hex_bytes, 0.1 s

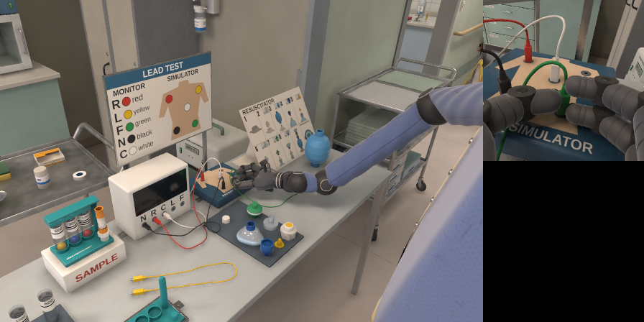R -2 796 1248, -84 24 50, 50 -5 86, 3, tips 0 -13 158, 15 11 161, -15 13 161. Base. Camera 862, 1 50 86, 100 -2 0

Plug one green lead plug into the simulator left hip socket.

7FA803807800800800FEF800800800800800800800800800800800800
